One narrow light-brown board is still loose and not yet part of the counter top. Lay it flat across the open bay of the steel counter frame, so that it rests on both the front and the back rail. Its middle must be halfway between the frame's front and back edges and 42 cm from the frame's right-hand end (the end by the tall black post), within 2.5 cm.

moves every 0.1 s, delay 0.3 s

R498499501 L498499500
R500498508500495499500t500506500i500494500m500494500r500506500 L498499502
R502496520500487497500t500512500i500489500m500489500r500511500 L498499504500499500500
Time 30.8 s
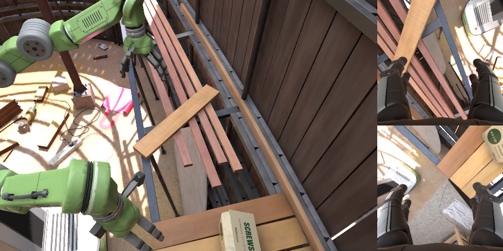C551 R466656302508599509583498445126t518426647i518574647m482574647r482426647e392626312 L461656434506599491402508521126t518574647i518426647m482426647r482574647e384617428

R505495533500478495500t500511500i500489500m500489500r500511500 L498500506
R507495543500470493500t500509499i500490499m500490499r500510499e503501507 L497500508500499500500e503506504
R507497548500465492500t500506500i500496500m500496500r500504500 L497499509500498500500
R507499550500463491500t500505500i500496500m500496500r500504500 L497499510500498500500
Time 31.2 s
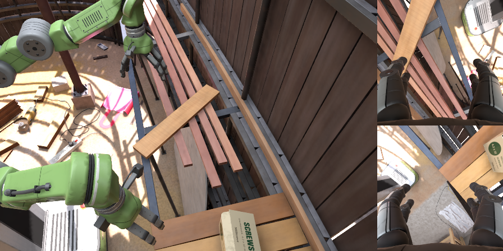C551 R467655307510599510590496456114t518435647i518565647m482565647r482435647e392626313 L461656435506599491402507520126t518574647i518426647m482426647r482574647e385617428

R507501548500463490500t500499501i500495501m500495501r500505501 L497499511500498500500
R507504546499463489500t500507502i500479501m500479501r500521501 L496500511500498500500
R506506545498463489500t500501500i500498500m500498500r500502500 L496499510500497499500
R506506545498463488500t500504500i500496500m500496500r500504500 L496499510
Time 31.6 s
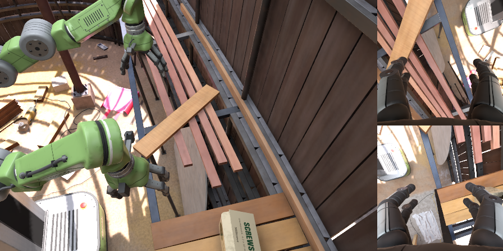C551 R472655328515598516598484508098t518443647i518558647m482558647r482442647e393628319 L460656439506599491402507518126t518574647i518426647m482426647r482574647e385619429

R507507545498464487500t500499499i500508499m500508499r500492499 L496499511500498500500
R507508544497464487500 L497500510500498500500
R507509543496464486500t500499499i500505499m500505499r500495499 L497500509500498500500
R507510543496465485500 L497499508500498500500
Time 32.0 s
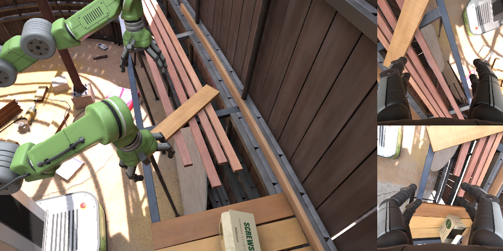C551 R475657348520595523575470559087t518446648i518550648m482550648r482450648e394632326 L459656444507599491401508514126t518574647i518426647m482426647r482574647e384619432

R507511543496465485500 L497499506
R507511543495465484500 L497499504500499500500
R507512542494466484500
R507513543494466483500
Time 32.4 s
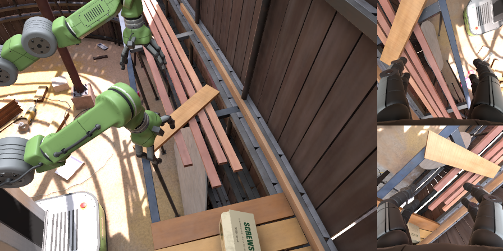C551 R479662367525592529527464590093t518445647i518555647m482555647r482445647e395637332 L459656448507599491401508511126t518574647i518426647m482426647r482574647e384619433

R508514543494467482500
R508514542493468482500
R507513538493471484500
R507512533495476486500
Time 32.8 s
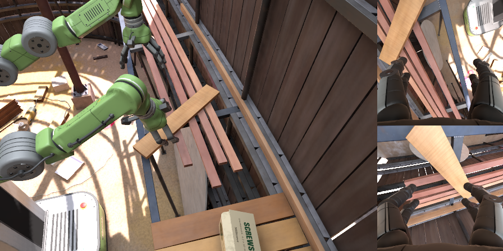C551 R484669389531588536464476590093t518445647i518555647m482555647r482445647e397641340 L458656449507599491401508510126t518574647i518426647m482426647r482574647e384619434

R506510526496481488500
R504507518497486491500
R503506515498492494500
R504506515
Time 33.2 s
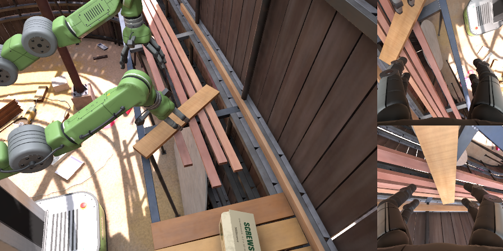C551 R487674405534585540429495571094t518445647i518555647m482555647r482445647e399642346 L459656449507599491401508511126t518574647i518426647m482426647r482574647e384619434

R503505511
R501501505
R499499500
hold
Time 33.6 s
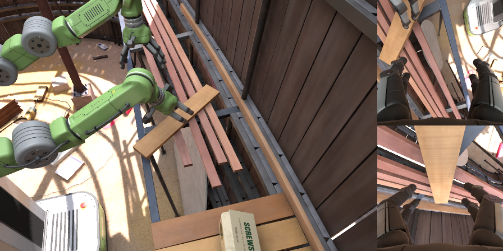C551 R489677411536584541424500565094t518445647i518555647m482555647r482445647e400642349 L458656449507599491401508511126t518574647i518426647m482426647r482574647e384619434

L498499499
hold
hold
R499499498 L498499499
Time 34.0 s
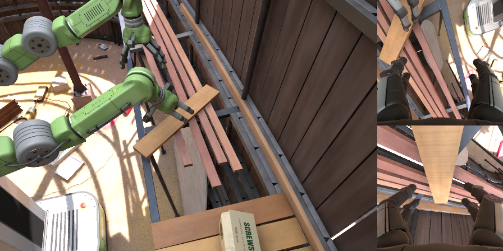C551 R489677411536584541424500565094t518445647i518555647m482555647r482445647e400642349 L458656449507599491401508511126t518574647i518426647m482426647r482574647e384619434

R498498498 L497498499
hold
L498499499
hold
R500502500
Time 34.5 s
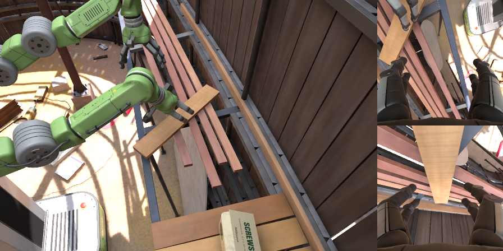C551 R489677411536584541424500565094t518445647i518555647m482555647r482445647e400642349 L458656449507599491401508511126t518574647i518426647m482426647r482574647e383619434

R503510504
R506518509
R507521510
R506519509
R505514507
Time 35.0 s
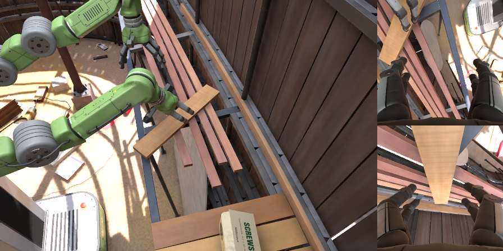C551 R490680412536584541424500565094t518445647i518555647m482555647r482445647e401643350 L458656449507599491401508511126t518574647i518426647m482426647r482574647e383619434

R503509504
R500504501
hold
hold
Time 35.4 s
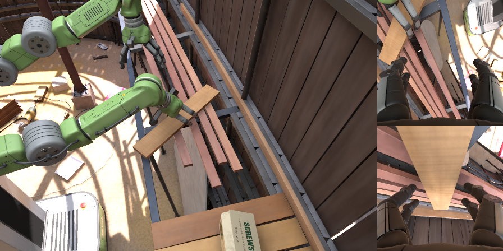C551 R493687416536584541424500565094t518445647i518555647m482555647r482445647e404647353 L458656449507599491401508511126t518574647i518426647m482426647r482574647e383619434

hold
Rt500511500i500489500m500489500r500511500
Ri500488500m500484501r500516501
Rt500508500
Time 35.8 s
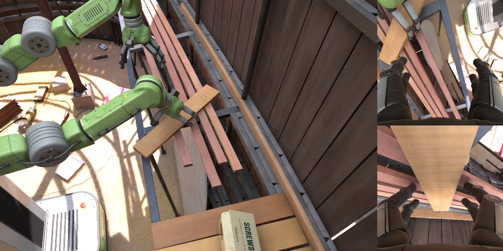C551 R493688417536584541424500565094t518445647i518555647m482555647r482445647e404648353 L458656449507599491401508511126t518574647i518426647m482426647r482574647e383619434

Rm500488501r500512501
Rm500489500r500511500
Rm500489500r500511500
Rm500489500r500511500
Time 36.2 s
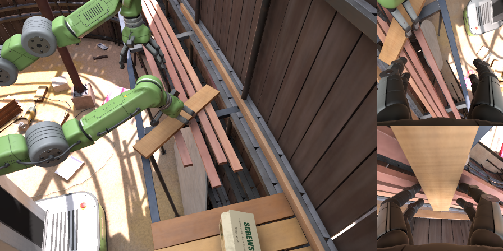C551 R493688417536584541424500565073t518455647i518545647m482542647r482458647e404648353 L458656449507599491401508511126t518574647i518426647m482426647r482574647e383619434

Rm500490500r500511500
Rm500489499r500511499
Rm500489499r500511499
Rm500489499r500511499
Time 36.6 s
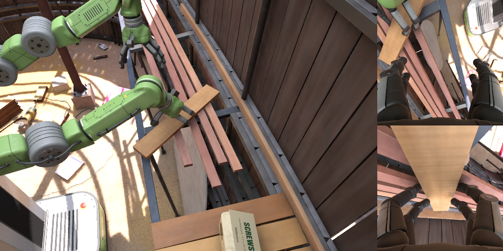C551 R493688417536584541424500565072t518456647i518543647m482528648r482472648e404648353 L458656449507599491401508511126t518574647i518426647m482426647r482574647e383619434

Rm500490498r500510498
Rt500503500i500497500m500498500r500502500
Rt500505500i500495500m500495500r500505500
Rt500505500i500495500
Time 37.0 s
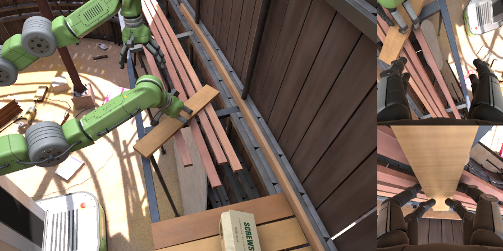C551 R493688417536584541424500565072t518456647i518543647m482517647r482484647e404648353 L458656449507599491401508511126t518574647i518426647m482426647r482574647e383619434

Rt500500499i500495500m500495500r500505500
Rt500499500i500500499m500495500r500505500
Ri500501500m500495500r500505500
Rt500507500i500491499m500493497r500507497
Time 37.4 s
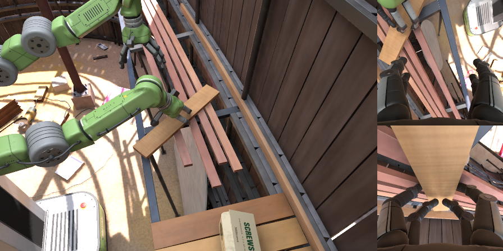C551 R493688417536584541424500565066t518458647i518541647m482510647r482490647e404648353 L458656449507599491401508511126t518574647i518426647m482426647r482574647e383619434

Rt500519497i500474495m500479488r500521488
Rt500529493i500461488m500468477r500532477
Rt500530492i500458486m500467476r500533476
Rt500531492i500458486m500466476r500534476
hold
